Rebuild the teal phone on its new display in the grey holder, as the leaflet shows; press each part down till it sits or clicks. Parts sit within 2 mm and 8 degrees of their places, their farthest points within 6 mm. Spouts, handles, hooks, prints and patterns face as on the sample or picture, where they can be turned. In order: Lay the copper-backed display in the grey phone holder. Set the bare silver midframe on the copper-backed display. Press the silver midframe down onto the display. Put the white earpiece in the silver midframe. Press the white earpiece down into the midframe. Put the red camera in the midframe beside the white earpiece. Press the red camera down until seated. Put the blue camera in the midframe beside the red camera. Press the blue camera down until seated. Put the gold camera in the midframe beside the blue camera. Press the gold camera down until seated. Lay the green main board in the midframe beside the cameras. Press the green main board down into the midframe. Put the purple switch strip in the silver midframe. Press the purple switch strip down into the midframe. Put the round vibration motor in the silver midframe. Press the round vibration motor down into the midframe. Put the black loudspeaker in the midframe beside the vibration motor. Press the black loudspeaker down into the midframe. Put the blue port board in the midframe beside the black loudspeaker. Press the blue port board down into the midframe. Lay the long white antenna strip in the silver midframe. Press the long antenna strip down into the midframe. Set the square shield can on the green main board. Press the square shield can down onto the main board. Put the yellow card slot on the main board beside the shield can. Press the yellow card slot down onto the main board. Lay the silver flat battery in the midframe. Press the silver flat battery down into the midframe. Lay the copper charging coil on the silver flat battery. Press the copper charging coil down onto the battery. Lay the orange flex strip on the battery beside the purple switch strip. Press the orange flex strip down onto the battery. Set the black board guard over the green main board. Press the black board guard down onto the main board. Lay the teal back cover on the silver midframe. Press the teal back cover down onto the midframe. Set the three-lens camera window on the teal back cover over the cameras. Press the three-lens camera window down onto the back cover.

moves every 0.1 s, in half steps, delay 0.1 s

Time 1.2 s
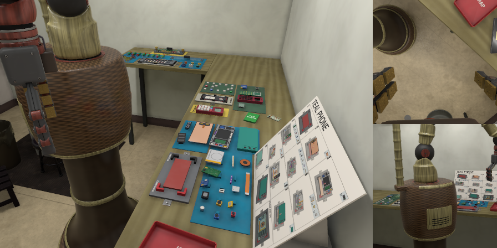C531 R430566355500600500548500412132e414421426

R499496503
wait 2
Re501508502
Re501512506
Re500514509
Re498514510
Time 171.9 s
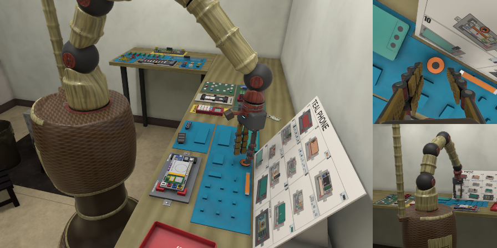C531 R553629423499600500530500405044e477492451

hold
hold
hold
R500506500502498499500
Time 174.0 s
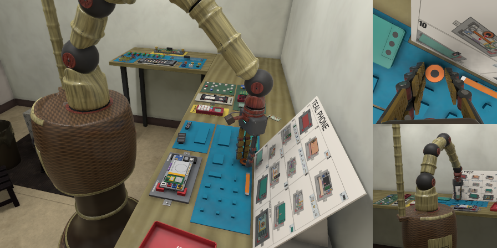C531 R553632423500600500528500404036e478493451

R410472483500512500500
R393484479500514500500
R388494478500514500500
R387498476501514502500
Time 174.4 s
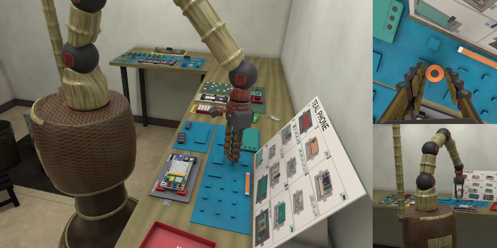C531 R538626420501600500521500402036e467484451

R387498476499514503500
R388496478499514503500
R393496479499514503500
R402498480501514502500
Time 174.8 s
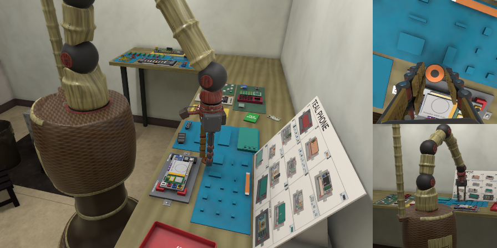C531 R516626415501600500511500401036e455478449

R419504483499510503500
R436510486499508503500
R457512494
R479506497
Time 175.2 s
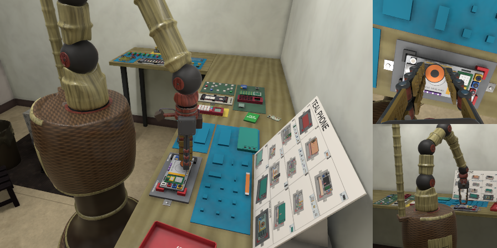C531 R500627411500600500504500400036e447475448

hold
hold
hold
R498502501
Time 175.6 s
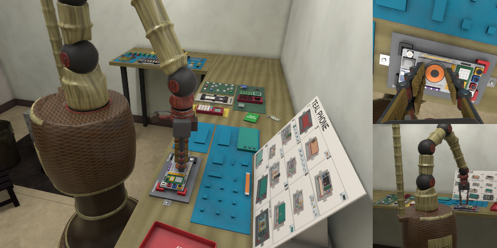C531 R497628411500600500503500400036e446475448

R498506501501500497500
R498508501
R497506499
hold
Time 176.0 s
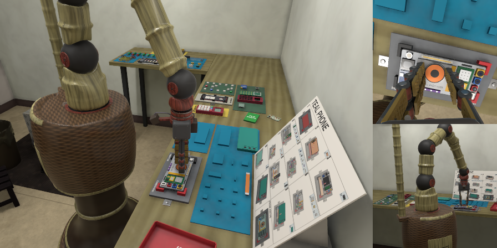C531 R497630411501600500503500400036e446475447

hold
hold
R498498501500500500510
R498496501500500500507
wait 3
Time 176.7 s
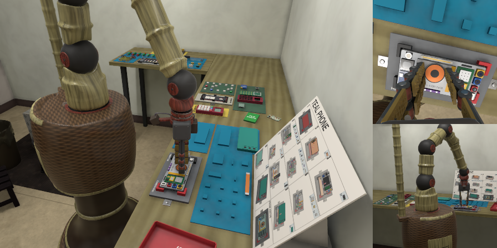C531 R497630411500600500503500400038e447476447

hold
R496490502
R496484502
hold
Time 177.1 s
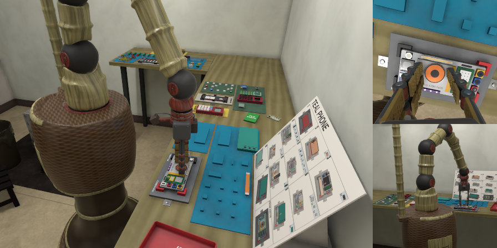C531 R497629411500600500503500400043e447475447

R498492501
hold
hold
hold
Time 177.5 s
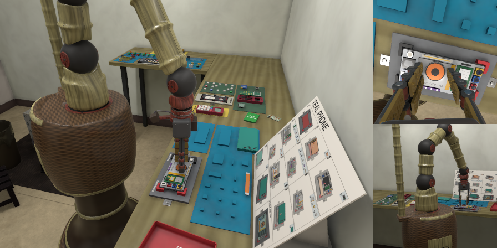C531 R497628411500600500503500400043e446475447

R498496501500500500460
R498496501500500500460
R497496499500500500460
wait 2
R496498502499500498460
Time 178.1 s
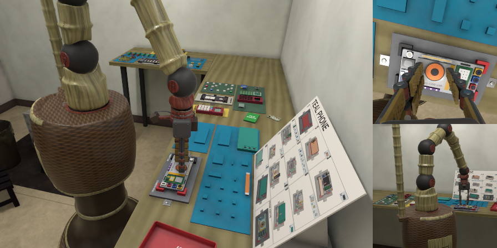C531 R497628411500600500503500400039e446475447

R496498502499500498464
hold
R498496501
hold
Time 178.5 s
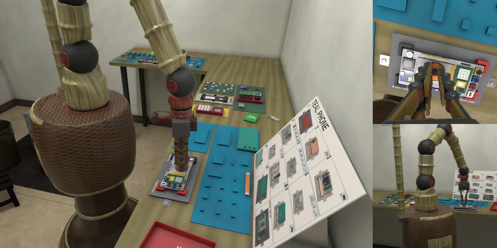C531 R497628411501600500503500400005e446475447

hold
hold
R498498501
R496502502
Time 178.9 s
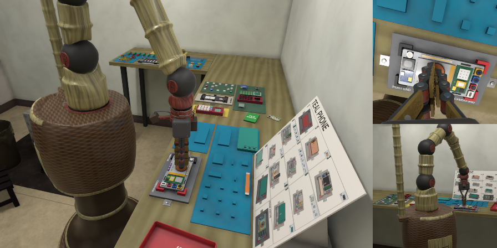C531 R497628411501600500503500400000e446475447

R496506502501500502500
R496508502
R496514502
R491526504
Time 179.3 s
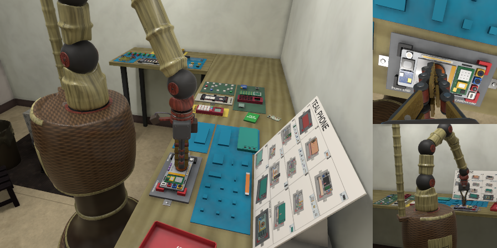C531 R497630411500600500503500400000e447476447

R489534505
R487544506
R487544506501500502500
R487540506
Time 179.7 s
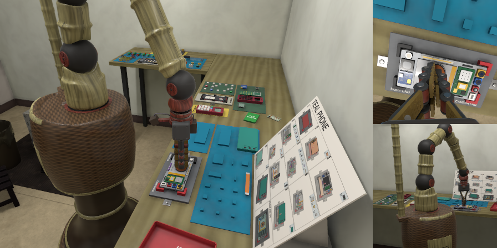C531 R497630411501600499503499400000e448476446

R491528504
R495508503
R496498500
hold
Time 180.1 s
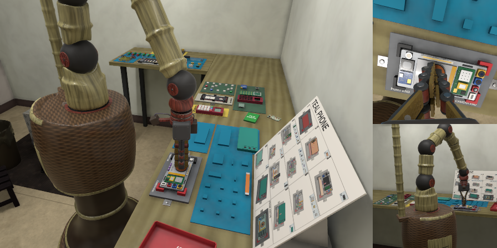C531 R497630411500600500503500400000e447476446

R496498500
R496498502
hold
R500496500500500500540
R520482495500504500540
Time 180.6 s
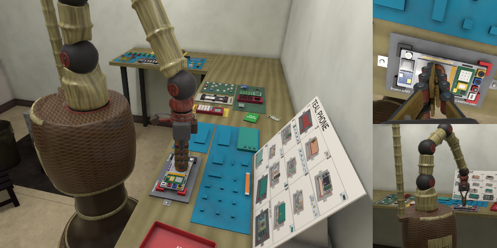C531 R497630411500600500503500400000e447476447

R546468489500508500540
R577470481500512500540
R600486477500514500540
R613498471500516500540
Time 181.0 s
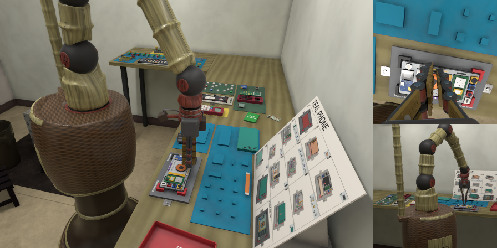C531 R506626409500600500498500400008e450476446

R616498470499516498540
R614496471499514498540
R612496474499514498540
R603500476499514498540
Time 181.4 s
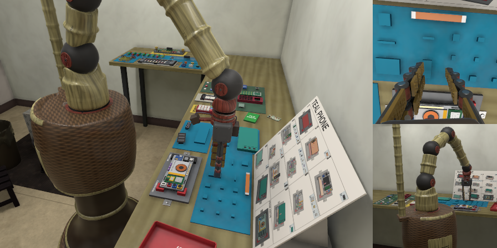C531 R529626403499600500487500401043e463485442

R591510477499514498540
R565524483499510498540
R541532489498508496537
R516522497
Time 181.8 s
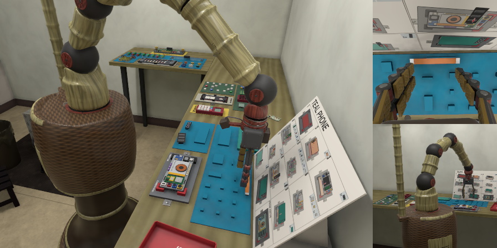C531 R548629398498600500478500402079e475495439

R502506499
hold
hold
R498498501
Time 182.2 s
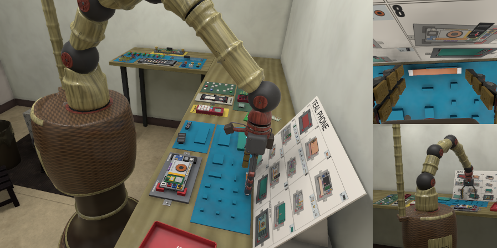C531 R550632398500600499477499403108e477498438

hold
hold
R498496501
hold
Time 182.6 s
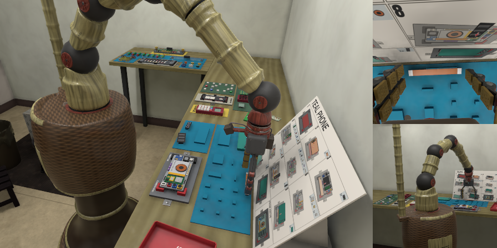C531 R550633398500600499477499403107e477498438

hold
R498504501
R498512501502500499500
R498518501
R497514499
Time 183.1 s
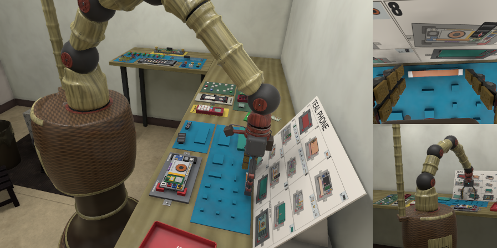C531 R550635398500600500477500403107e478499438

R497506499
hold
hold
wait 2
R498496501500500500490
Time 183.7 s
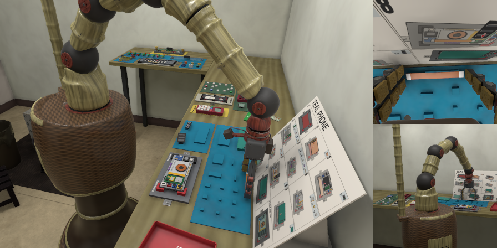C531 R550636398500600500477500403107e478500437

hold
hold
hold
hold
hold
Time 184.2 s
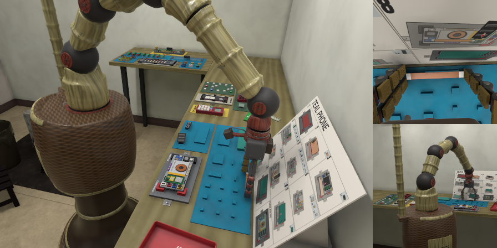C531 R550636398500600500477500403102e478500437

hold
hold
R496486502
R496468502
R485448505
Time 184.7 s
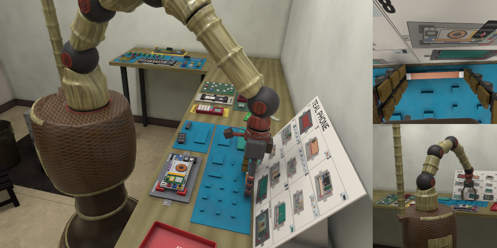C531 R550636398500600500477500403101e478500437

R459438511
R429450518
R406470522
R395490525
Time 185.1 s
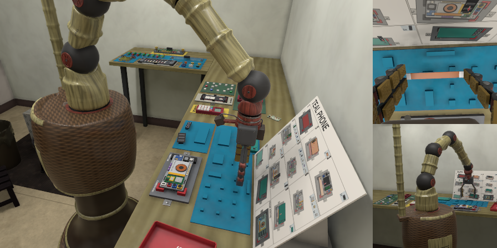C531 R541625400501600500477500403101e471491440

R391496527
R391498527
R391496527
R391496527
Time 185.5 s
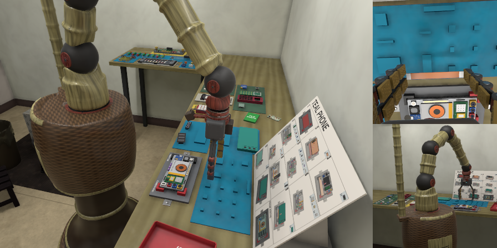C531 R520625405501600500477500403101e458481444

R391496527
R397502526
R408506521499500503500
R429516518
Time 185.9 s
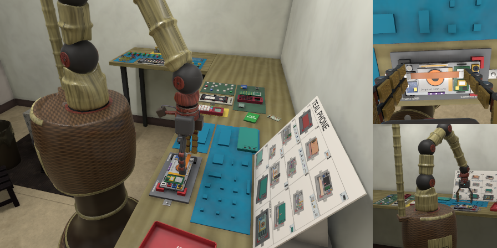C531 R499625410501600500477500403101e446474448

R449526513
R468526508
hold
hold
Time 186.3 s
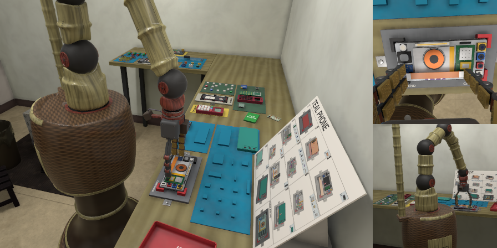C531 R490630412500600500477500403101e443474448

R498496501
hold
hold
R498500501499500494500
R498504501499500489500
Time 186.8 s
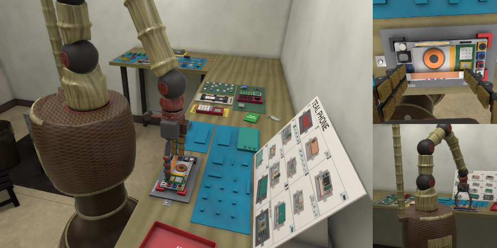C531 R490630412500600500477500403101e443474448

R498504501
R498502501498500496500
hold
hold
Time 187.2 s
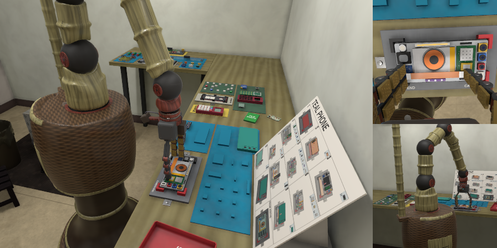C531 R490632412505600499477500403101e442474448

hold
R498498501500500500510
R498496501500500500507
hold
hold
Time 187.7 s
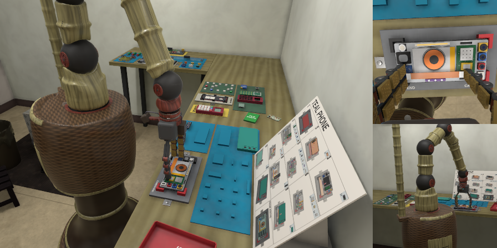C531 R490632413504600499477500403102e442474448

hold
hold
R496490502
R496482502
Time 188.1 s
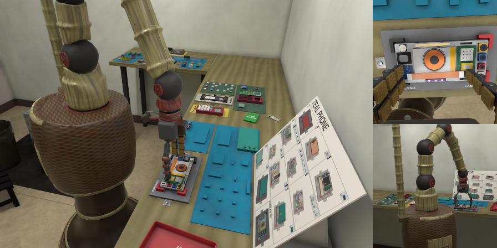C531 R490631413504600499477500403108e442474448

hold
hold
R498496501
hold
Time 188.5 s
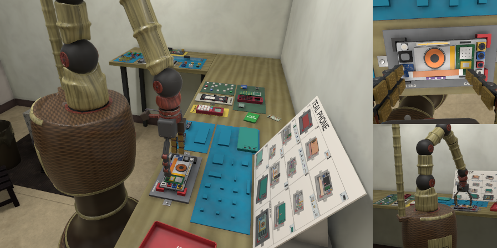C531 R490630413504600499477500403108e441473449

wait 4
R496498500
hold
hold
R498496501
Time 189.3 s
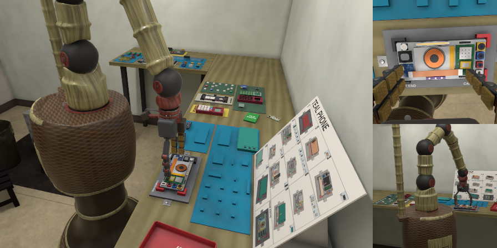C531 R490629413504600499477500403108e441473449

hold
R498496501500500500460
R498496501500500500460
R498496501500500500460
hold
R498498501500500500460
R497498499500500500460
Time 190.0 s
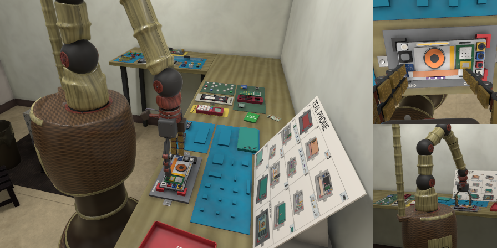C531 R490629413504600499477500403097e441473449

R497496499500500500460
R496496502499500498460
R496496502499500498460
R496498502500500500460
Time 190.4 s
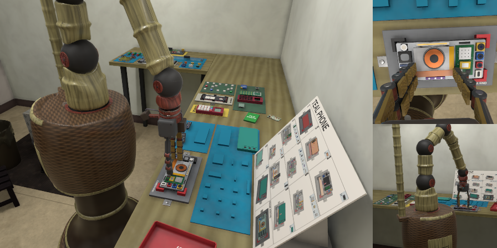C531 R490629413504600499477500403062e441473449

R498498501500500500490
R498498501500500500460
R498498501500500500490
R498498501500500500490
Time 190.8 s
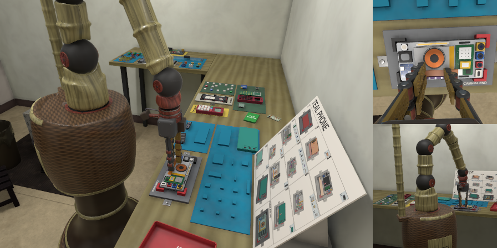C531 R490629413504600499477500403034e441473449

R498498501500500500463
hold
hold
hold
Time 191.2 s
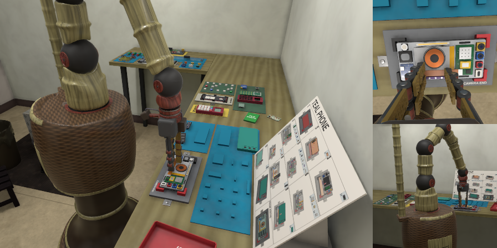C531 R490629413504600499477500403034e441473449

hold
hold
hold
hold
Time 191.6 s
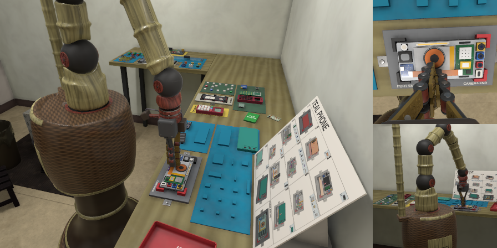C531 R490629413504600499477500403000e441473449

R496496502504500500500
R497496504513500500500
R499494503518500500500
R499494503521500501500
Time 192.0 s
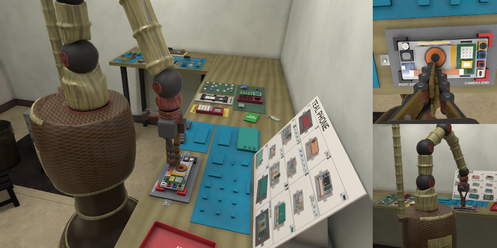C531 R490629413504600504477505403000e441473448

R499496503516500501500
R499502503509500500500
R495514504
R492526506
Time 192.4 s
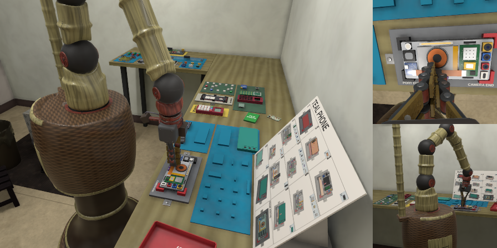C531 R490630413503599513477514404000e442475444

R490532507
R488540508
R488542508
R488536508
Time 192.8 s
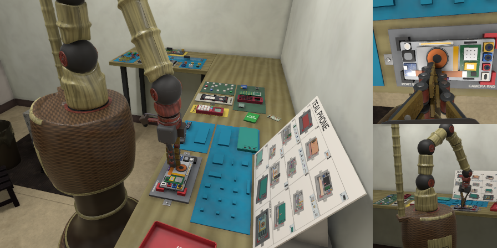C531 R490631413505599512477513404000e443476443

R492524506
R495504504
R496496502502500504500
R496494502
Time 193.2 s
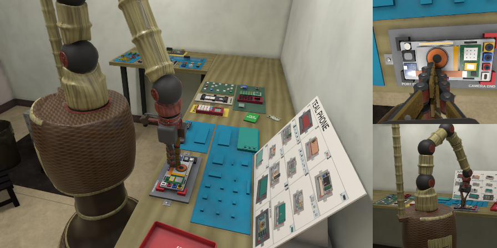C531 R490630413504599513477513404000e443476443

hold
R496496502
hold
R497494504500500500540
R500482520498498501540
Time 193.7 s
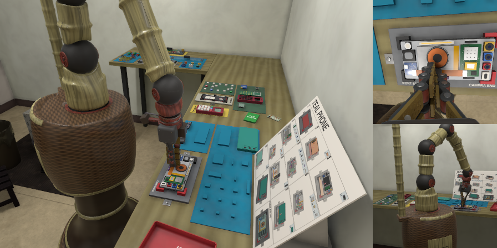C531 R490630413503599513477514404000e443475443

R504468542496494500540
R507472572494490501540
R508484593492490502540
R510496606492490502540
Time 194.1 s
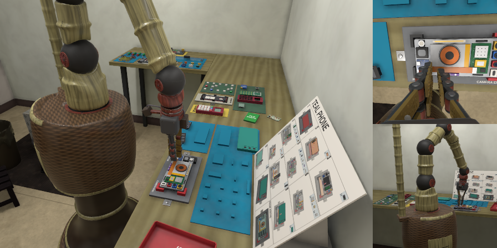C531 R491626421502599511480511403012e441472450

R513496607494490501540
R511498608494490501540
R512498605494490501535
R510500597494490501500
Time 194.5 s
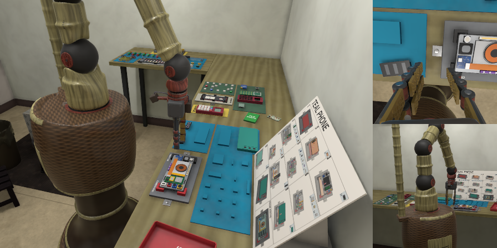C531 R494626442500600505487505401048e441469462

R509506584496490500500
R506516564497492499500
R503522545499494498500
R501516522
